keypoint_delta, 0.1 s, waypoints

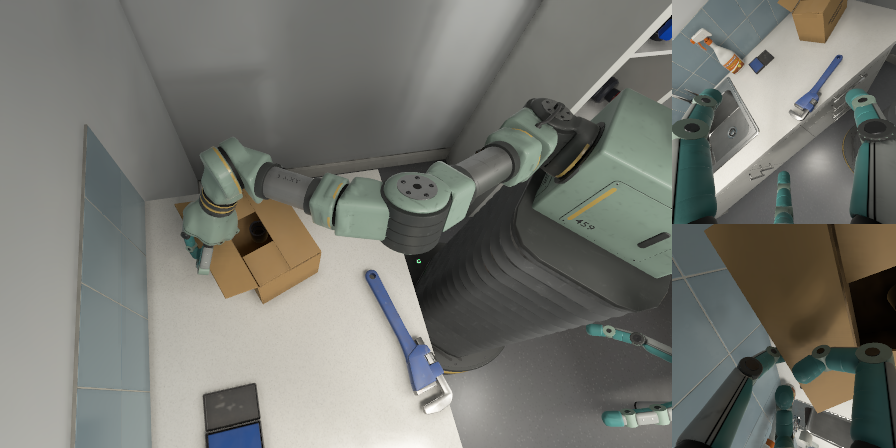R -194 730 259, -36 89 -27, 88 23 -42, 9, tips 0 0 147, 16 9 108, -16 10 108. L 457 572 17, -76 65 4, 5 0 100, 142, tips 0 82 147, 71 -41 147, -71 -41 147. Camera 909, 9 91 41, 100 -10 0

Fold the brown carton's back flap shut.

R550470530496499502504501498t500500500i500500500m500500500 L500500500501499499501499499
